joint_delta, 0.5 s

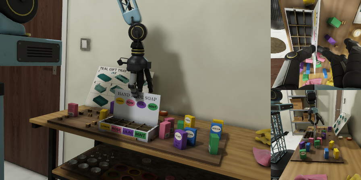R joints -5 38 -26 124 52 22 -71, 595 -146 972, 11 1 -99, 99 13 11, 0, tips 0 -12 175, 30 95 176, 0 9 177, -30 98 176. Torso joints 642. Base. Camera -335 -731 1155, 83 53 -15, 55 -83 8

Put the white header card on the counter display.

R528526534500547471452500t500507497i500500500m500490496r500500500 B500500500
